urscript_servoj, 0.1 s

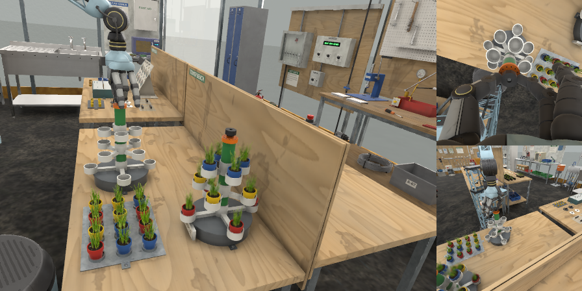R joints 35 14 -1 106 1 60 61, 535 -339 1126, 1 0 -100, -12 -99 0, 28, tips 0 -27 175, 30 94 176, 0 24 177, -30 95 176. Torso joints 475. Camera -15 -1368 1408, 69 62 -37, 69 -72 10
servoj([0.6084, 0.2357, -0.0158, 1.8461, 0.0112, 1.0533, 1.0666])
rq_move(209)
set_thumb([0.000, -0.027, 0.175])
set_index([0.030, 0.094, 0.176])
set_middle([0.000, 0.024, 0.177])
set_ring([-0.030, 0.095, 0.176])
set_torso([0.475])

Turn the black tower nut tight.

servoj([0.5793, 0.2356, -0.0498, 1.8456, 0.0234, 1.0570, 1.2790])
rq_move(233)
set_thumb([0.000, -0.015, 0.171])
set_middle([0.000, 0.005, 0.170])
